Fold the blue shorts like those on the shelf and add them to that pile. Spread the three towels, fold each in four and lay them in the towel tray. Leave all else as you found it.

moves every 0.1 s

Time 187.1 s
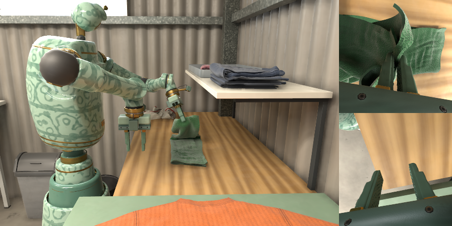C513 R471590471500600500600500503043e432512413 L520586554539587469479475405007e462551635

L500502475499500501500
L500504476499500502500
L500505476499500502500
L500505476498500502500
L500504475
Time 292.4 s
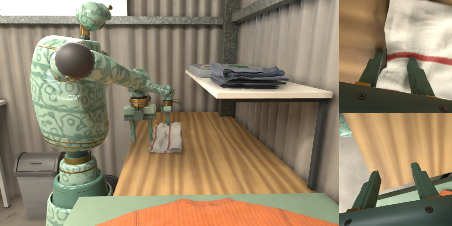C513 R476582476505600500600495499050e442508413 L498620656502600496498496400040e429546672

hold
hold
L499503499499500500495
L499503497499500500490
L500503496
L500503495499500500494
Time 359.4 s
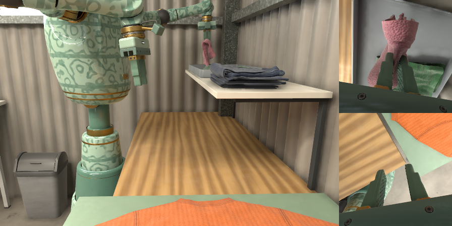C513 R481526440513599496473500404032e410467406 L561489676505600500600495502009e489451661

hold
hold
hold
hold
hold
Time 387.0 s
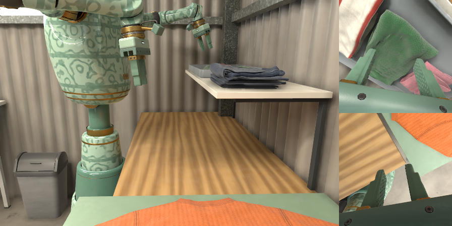C513 R481526440513599496473500404032e410467406 L555499626535594499457517589062e478453669

L499503489506515503500
L499503489506515503500
L498503489505515502500
L498503489505515502500
L499502489505515502500
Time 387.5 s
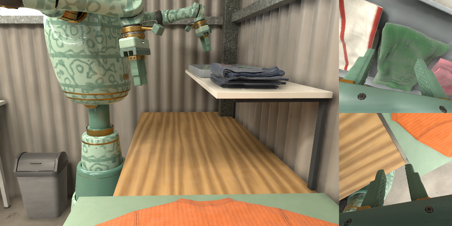C513 R481526440513599496473500404032e410467406 L555501619530595500485505599065e483452666

L499502489505515502503e508493493
L500504489504516503500
L501504488504516503500
L501504488503516502500
L500504488503516502500
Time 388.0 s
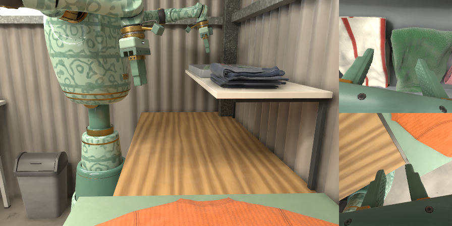C513 R481526440513599496473500404032e410467406 L555503613525597499515497599068e488450662

L500504488503515502500
L500505488503515502500
L501504488503516502500
L501504488503516502503
L500504488503515502500
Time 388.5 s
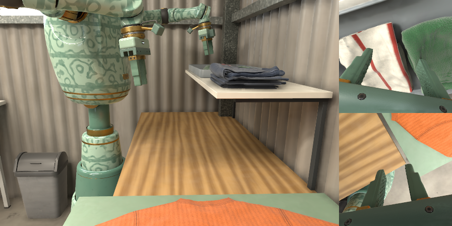C513 R481526440513599496473500404032e410467406 L556506605520598499547492588071e493450658

L500504489503515502500
L500505489503516503500
L501505489503516503500
L501504488503516502500
L500504488503516502500
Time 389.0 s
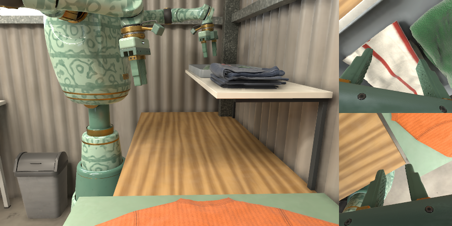C513 R481526440513599496473500404032e410467406 L556508600515599499569490571071e498450652

L501506488503516502500
L502508488502517502503
L503508489501518502500
L502508489501518502500
L502508488501518502500
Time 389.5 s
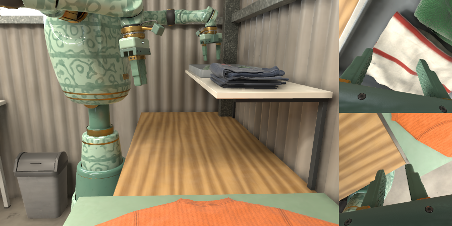C513 R481526440513599496473500404032e410467406 L558513592510600499591492541071e503453647

L502509488501518502500
L502509489501518502500
L502508488502518503500e507502487
L503508488502517503500
L503508489501516502500
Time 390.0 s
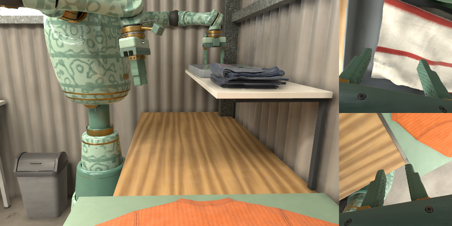C513 R481526440513599496473500404032e410467406 L559517586504600500599496511074e507455639

L501505494500510501500
hold
hold
hold
hold
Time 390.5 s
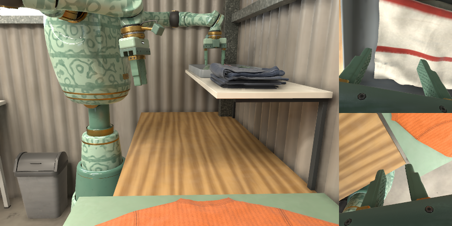C513 R481526440513599496473500404032e410467406 L559519585503600500600497502074e508456638

L502507499
L504513498
L506516499
L505516499
L503517499500500501500
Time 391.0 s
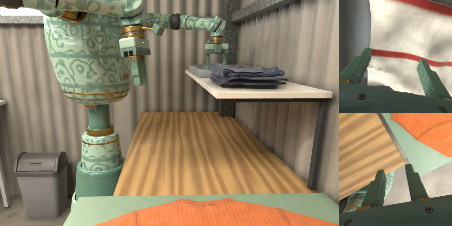C513 R481526440513599496473500404032e410467406 L562526584503600500600497502074e509460636

L501517500
L500514500
L499510500
L499505500
hold
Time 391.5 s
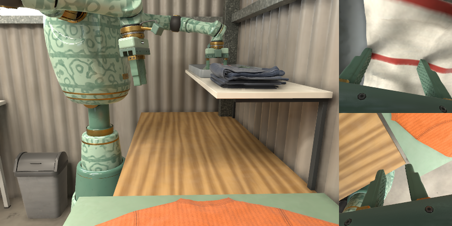C513 R480526440513599496473500404032e410467406 L562531584503600500600497502074e510463634

hold
L498505500500500500494
L496505500500500500490
L495505501500500500492
L495505501500500500490
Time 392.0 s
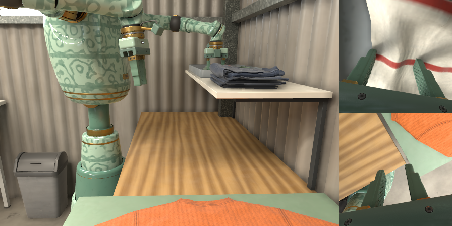C513 R481526440513599496473500404032e410467406 L561531584503600500600497502054e510463635

L495505501
L495505501500500500493
L494505501
L495505501500500500494
L495505501
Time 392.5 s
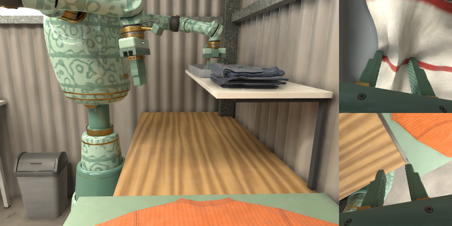C513 R481526440513599496473500404032e410467406 L559531584504600500600496502041e509463637

L495505501500500500495
L495505501
L496505501
hold
hold
hold
